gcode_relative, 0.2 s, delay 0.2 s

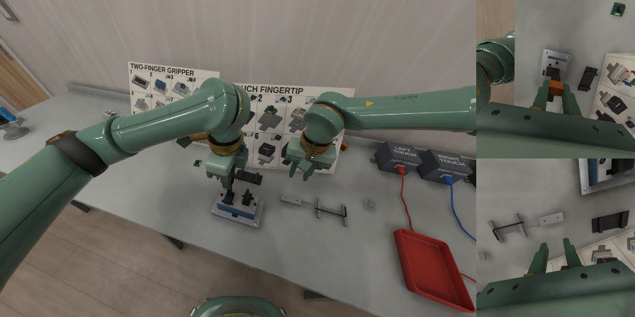R 463 -184 106, 1 0 -100, 32 95 1, 30. L 413 23 153, 0 -1 -100, 95 -32 1, 25. Base. Head 0 48. Camera 173 0 503, 67 0 -75, 0 -100 0

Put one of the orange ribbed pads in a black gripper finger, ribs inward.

T2 G91 G1 X-0.3 Y0.2 Z-4.5 A0.0 B0.0 C0.0 S0.3
